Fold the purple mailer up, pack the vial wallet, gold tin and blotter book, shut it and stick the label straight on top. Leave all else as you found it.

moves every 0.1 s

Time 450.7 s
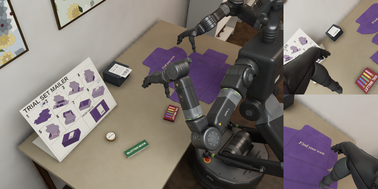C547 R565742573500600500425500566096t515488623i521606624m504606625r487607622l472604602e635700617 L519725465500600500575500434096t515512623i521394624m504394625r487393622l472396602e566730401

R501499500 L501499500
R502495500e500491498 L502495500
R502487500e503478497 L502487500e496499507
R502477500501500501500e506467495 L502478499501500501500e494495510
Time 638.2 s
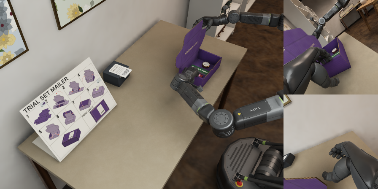C547 R587736608428550452444500583056t515511624i521582625m504582625r488583621l473585609e711710591 L570756514523589539454545424060t515491624i521416625m504415625r487415622l473413609e582720412

R516499489
R517499488 Li501502500
R517500487 Li501501500
R516500486 Lm499507501
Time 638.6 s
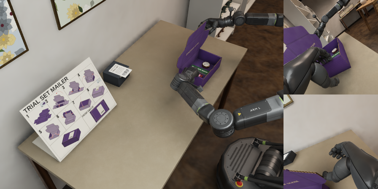C547 R594736604428550452444500583054t515513624i521582625m504582625r488583621l473585609e719710592 L570756514523589539454545424060t515491624i521417625m504415625r487415622l473413609e582720412

R515499485
R511499483t500497500 Lm499508501
R504499481t501496500
R497499480 Li500500501
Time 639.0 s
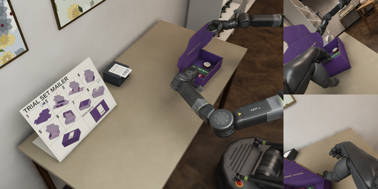C547 R599736597428550452444500583053t514514624i521582625m504582625r488583621l473585609e725711592 L570756514523589539454545424060t515491624i521417625m504415626r487415622l473413609e582720412

R493499480t501495500
R488500481e490506499
R483500482t502495500 Li500499500m500509500
R481500482t502495501
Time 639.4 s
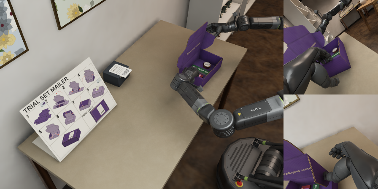C547 R595736590428550452444500583056t514511624i521582625m504582625r488583621l473585609e722713591 L570756514523589539454545424060t515491624i521417626m504415626r487415622l473413609e582720412

R481500481
R481500483t502498501
R480500486 Lm500509500
R484500491t503500500
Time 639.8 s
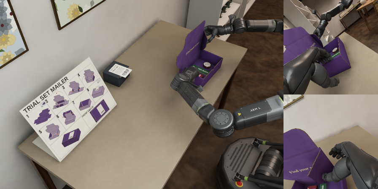C547 R588736583428550451444500583059t514508625i521582625m504582625r488583621l473585609e714717589 L570756514523589539454545424060t515491624i521416626m504415626r487415622l473413609e582720412

Rt503501500
R497499499
Rt502502500 Lm500510500
hold
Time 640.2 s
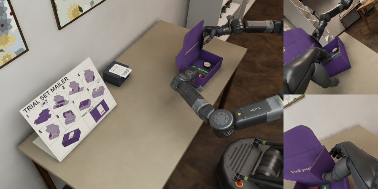C547 R586736582428550451444500583058t515509625i521582625m504582625r488583621l473585609e712718589 L570756514523589539454545424060t515491624i521416626m504415625r487415622l473413609e582720412

R499500499t501499500i500497500m500497500r500497500l500496500
R498500498500498500500t500498500i500491500m500491500r500491500l500491500
R497500498500497500500i500488500m500488500r500488500l500488500 Lm500510499
R497500499500496500500i500488500m500488500r500488500l500488500
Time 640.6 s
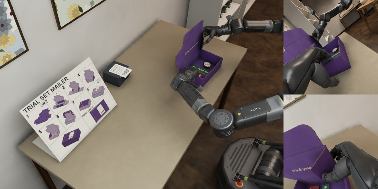C547 R585736581429550450442500581051t515508625i521574625m504574625r488575621l473577609e712717589 L570756514523589539454545424060t515491624i521416626m504415625r487415622l473413609e582720412

R497499498500496500500i500488500m500488500r500488500l500488500
R496499498500496500500 Li500499499
R496499497500497500500t501508499i500499499m500502499r500497500l500498500 Lm500510500
R496499497501497500500
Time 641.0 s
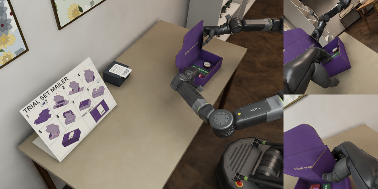C547 R584736580432550445437500578039t514509624i521563625m504564625r488564621l473565609e710715589 L570756514523589539454545424060t515491624i521416625m504415625r487415622l473413609e582720412

R497500497500496500500t501512499i500498499m500500499r500497500l500498500
R497500498500496500500m500496500r500495500l499495500e496490502
R497499498500496499500i500496500r500495500 Lm500510501
R496499498500497499500t501505500i500497500m500496500r500496500l500496500
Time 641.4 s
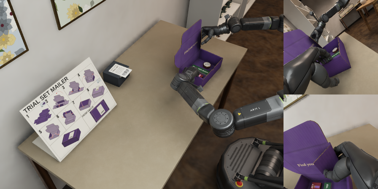C547 R583736579436550442433500574029t515518624i521561624m504564624r487561622l472562609e709711590 L570756514522589539454545424061t515491624i521415625m504415625r487415622l473413609e582720412

R496500498500497500500t501506500i500496500m500497500r500496500l500496500
Rm500497500r500499500 Lm500511500
Rt501507499i500496499m500496500r500499500l500499500
Rt501508499i500495499m500496500r500498499l501499500
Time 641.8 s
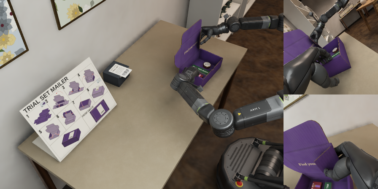C547 R582736579438550440430500572022t515522624i521558624m504560624r487559622l472559609e708710590 L570756514523589539454545424061t515491624i521415625m504415625r487415622l473413609e582720412

Rt501510499i500494499m500496500
Rt501510498i500494499m500496499
Rt501511498i500493498m500496499
Ri500493498m500496499l500499500 Li500501500m500510500
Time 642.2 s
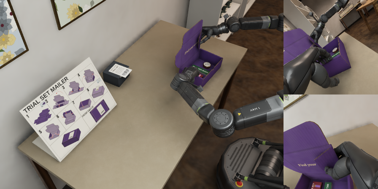C547 R582736579438550440431500572011t515529623i521554624m504555624r487557621l473559609e708710590 L570756514523589539454545424061t515491624i521415625m504415625r487415622l473413609e582720412

R501499500t500503500i500498500m500499500 Lt500498500i500502500m500503500r500502500l500502500
R503499502t500496501i500503501m500502501l500501500 Lt500493500i500505501
R505499504i500504501m500504501r500502500l500502500 Lt501488499i500506500m500504500r500506500l500503500
R507499505t500496500i500504500m500504500r500503500l500503500 Lt501491499l500504500
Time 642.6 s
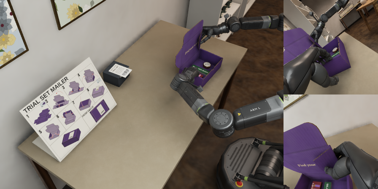C547 R583736579438550440431500572015t516526624i521555625m504556625r487557621l473559609e709710590 L570756514523589539454545424055t515484624i521415625m504413625r487418622l473416610e582720412

R510500507t500498500i500503500m500504500r500503500l500503500 Lt500498500i500505500m500504500
R511500510t500497500i500504500m500504500r500504500l500504500 Lt499508500i500503500m500505500r500497500l500498500
R513499513t500492500i500516500m500513500r500509500l500509500 L500502497t499508501m500506501
R514499515t500485500i500520500m500519501r500515501l500515500 L499492496i500504500
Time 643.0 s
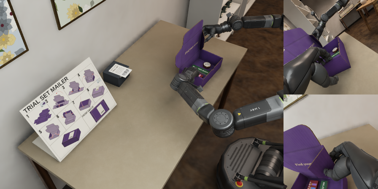C547 R588736583438550440431500572028t515520624i521562625m504563625r487563621l473565609e713710591 L570756514523589539454545423057t515486624i521416625m504414625r487418622l473416610e582720412

R516499519t500479499i500521500m500515501r500519501l500520500 L494478489496498501500m500507500
R517498522t500487499i500513500m500514500r500513501l500517500 L485463479496495501500i500501501m500503500
R520498525t500497500r500510500 L482462475494488502500i500499501m500499500e496473474
R521499526t500504501 L485469481491479502500i500499500m500498500e498471471
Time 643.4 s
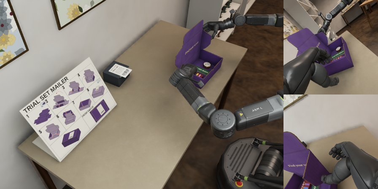C547 R595736593438550440431500572065t515503624i521583625m504583625r487581622l473586610e719710592 L564744506518592534461539417055t515488625i521418626m504420626r487417622l473415610e581712404

R520500518505494502500t500505500 L489476489490474501500e500473475
R517502504512486505500t500505500 L490480494489473501500e500473482
R514504495517481507500 L490482496489472500500
R513504492519479507500 L489484498491472499500
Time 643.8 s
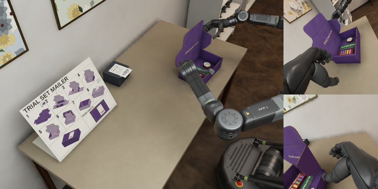C547 R602737597445555438420486558060t515509624i521584625m504584625r487584622l473587609e723716590 L559736503505597523497523403056t515488625i521418625m504418625r487417622l473415610e581700396

R514503492519479507500 L487486499493472496500
R513502491519479508500 L484489501496472492500
R513503492519479508500 L480492504501473488500
R513503492518479507500 L478497506507475486500
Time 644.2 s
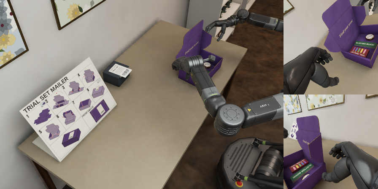C547 R608739594457567440410464524060t515509624i521584625m504584625r487584622l473587609e721721588 L552731503508598520538516409056t515488625i521418625m504418625r487417622l473415610e580695397

R513503492518479507500 L476501507511478484500
R512502491519479507500e492498501 L476504507514481483500
R512502491519479507500e492496502 L477505508515482482500e500509503
R514502492518479507500e492496501 L478505509516481482500
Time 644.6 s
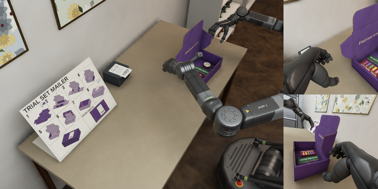C547 R614741591467579448413453484060t515509624i521584625m504584625r487584622l473587609e718721588 L542732507522588543568517429056t515488625i521418625m504418625r487417622l473415610e580699398

R514503491518479507500 L478505509516481482500
R513504490518479507500 L478505509516482483500
R511508486518479507500 L478506510515482483500
R507512480518480507500 L477506512515482483500
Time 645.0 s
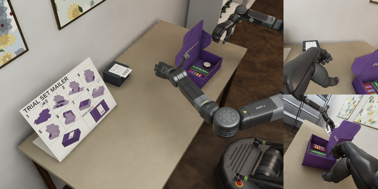C547 R620744587472588461430453446060t515509624i521584625m504584625r487584622l473587609e716721588 L532734513528567568588511454056t515488625i521418625m504418625r487417622l473415610e580704400

R500516477513485505500 L481506523514484485500
R493517478506493502500 L488504537511488489500
R492513485 L501502543506493493500
R496505494500500500500 L515499539
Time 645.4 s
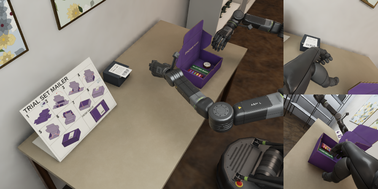C547 R618751579473591468440458432060t515509624i521584625m504584625r487584622l473587609e714724586 L526736527525550583596500471056t515488625i521418625m504418625r487417622l473415610e579708413

R500499498 L517497526e498496517
L509497510e499497507
L502498500e500499502
Le500500501
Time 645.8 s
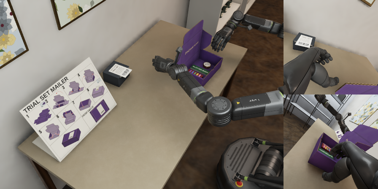C547 R618751579472591468440458432060t515509624i521584625m504584625r487584622l473587609e714724586 L530736534524550583596500472056t515488625i521418625m504418625r487417622l473415610e578707417

hold
hold
hold
hold
L502499500
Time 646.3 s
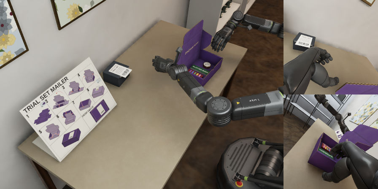C547 R617751579472591468440458432060t515509624i521584625m504584625r487584622l473587609e714724586 L530736534524550583596500472056t515488625i521418625m504418625r487417622l473415610e578707417

L502499500
hold
hold
R502504495500501500500 L500499502501501500500
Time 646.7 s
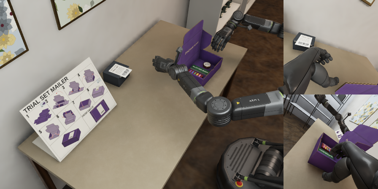C547 R618751579472591468440458432060t515509624i521584625m504584625r487584622l473587609e714724586 L531736534524550583596500472056t515488625i521418625m504418625r487417622l473415610e578707417

R502510492500502500500 L499499504501502500500
R502514494e505504499
R502513497500501500500
R501510499 L500499499
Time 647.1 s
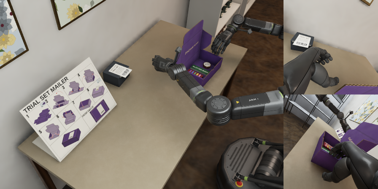C547 R618756577472591469439458433060t515509624i521584625m504585625r487584622l473587610e717726586 L530736535526550583595500470056t515488625i521418625m504418625r487417622l473415610e578707418

R502508499
R502508499m500499501
Rm500498501
Rm500497501
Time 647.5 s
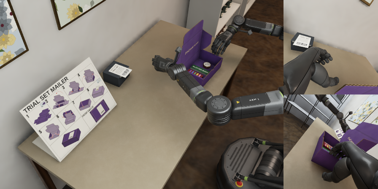C547 R618757577470590468439456434062t515509624i521585625m504587624r487584622l473587609e717726585 L530736535526550583595500470056t515488625i521418625m504418625r487417622l473415610e578707419

Ri500499501m500496502
Rm500495502 L502499499
L507498496
Ri500499500m500494501 L511498492
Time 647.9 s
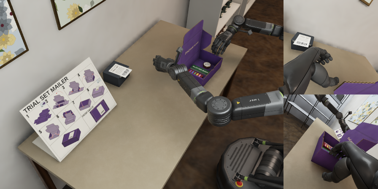C547 R618757577470590468439456434061t515509624i521585626m504587625r487584622l473587610e717726585 L532736534526550583596500470056t515488625i521418625m504418625r487417622l473415610e578707418

Rm500494501 L514499489e501498484
L515499487e501498483
Rm500493501 L517498487
L518498487
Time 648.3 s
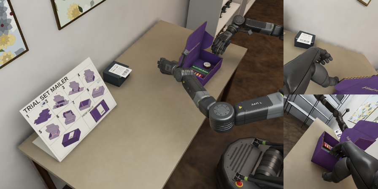C547 R618757577470590468439456434061t515509624i521584626m504586625r487584622l473587609e717726585 L538736529525550583596500471054t514487625i521418625m504418625r487417622l473415610e579708410

L519498488t501502500
Rm500493501 L519498491t501503499
Rm500493501 L519499497
Rm500493501 L519499504t502505500
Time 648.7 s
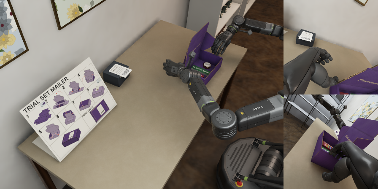C547 R618756577470590468440456434060t515509624i521584626m504585625r487584622l473587609e717726585 L546735526525550583596500471054t514487624i521418625m504418625r487417622l473415610e581710404

L518499510t502505500
Rm500493501 L517499514
L516499518
Rm500493500 L514499522t502504500
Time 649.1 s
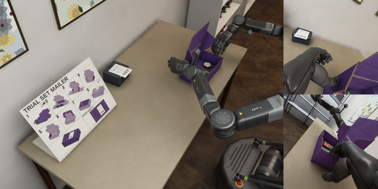C547 R618756577469590468440456434060t515509624i521584626m504584625r487584622l473587610e717726585 L552735531526550583596500470055t515487624i521418625m504418625r487417622l473415610e581714407

L514500523t502505501
L514500523e500506520
L512500524t501504501
L508500522
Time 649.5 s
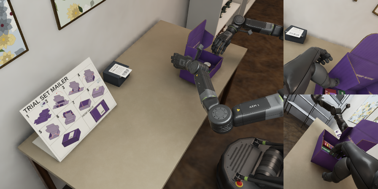C547 R618756577469590468439456434059t515509624i521584626m504583625r487584622l473587610e717726585 L557735541526550583595500470059t515492625i521418625m504418625r487417622l473415610e581717415

Rm501496501 L504500514
Lt501499500
hold
Rm500496502 Lt501498500
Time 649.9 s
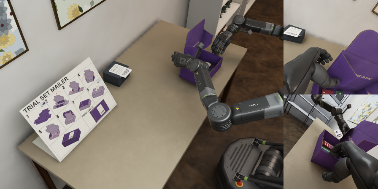C547 R618756577469590468439456434059t515509624i521584626m504583625r487584622l473587609e717726585 L557735543526550583595500470059t515492625i521418625m504418625r487417622l473415610e581718418

Lt501501500i500501500m500501500r500501500l500499500
Rm500497502 L501499502500501500500t501501500i500506500m500506500r500506500l500505500
L501499503500502500500t501501500i500512500m500512500r500512500l500511500
L501499503500503500500i500512500m500512500r500512500
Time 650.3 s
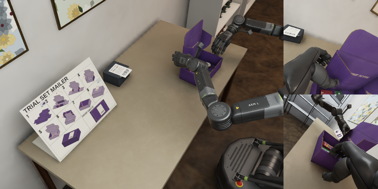C547 R618756577469590468439456434060t515509624i521584626m504585626r487584622l473587609e717726585 L558735544528550582595500468051t514492624i521427625m504427626r487426622l473423610e581717419

L501499503500504500500i500512500m500512500r500512500l500510500
L501500503500504500500i500512500m500513500r500512500l500510500
Rm500494500 L501499504500504500500t501495500i500501499m500500499r500505500l500507500
L502500504500504500500t502491500i500499499
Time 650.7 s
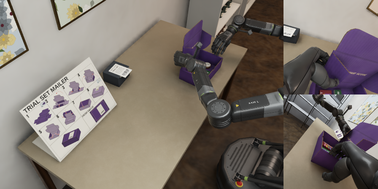C547 R618757577470590468440456434061t515509624i521584626m504586626r487584622l473587610e717726585 L558735545533550580592500462040t513491624i521436625m504436625r487437622l473433610e580714420

Rm500493500 L502499504500503500500t502487499i500502499m500500499r500499500l500502500
Rm500493500 L501500503500503500500i500504500m500503500r500504500l500505500
Rm500492500 L501499503500504500500i500504500m500504500r500505500l500506500
L501499503500504500500t501494500i500504500m500504500r500506500l500506500
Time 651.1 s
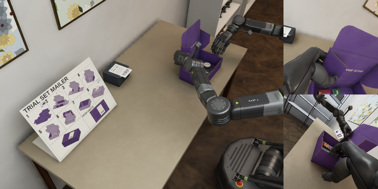C547 R618757577470590468440456434061t515509624i521584626m504586625r487584622l473587609e717726585 L559735547538550578590500457029t514481624i521439625m504437625r487440622l473439610e579712421

L501499503500503500500t501494500i500504500m500504500r500505500l500505500
Rm500492500 L501499502500502500500t501494500m500504500
Rm500491500 Lt501493499i500504499m500504499r500503499l500504499
Lt501491499i500505499m500504500l500502499
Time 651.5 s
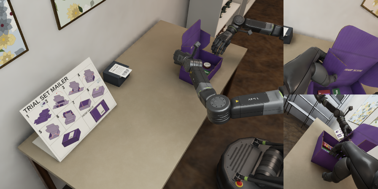C547 R618757577470590468440456434060t515509624i521584626m504586625r487584622l473587610e717726585 L559736547540550577589500454020t514477624i521443624m504442624r487444622l472443609e579710422

Lt501490499i499506499m500504500r500502499
Lt501490498i499505499m500504499
Lt501490498i499506499m500504499
Rm501491500 Lt501490498i500507498m500505499
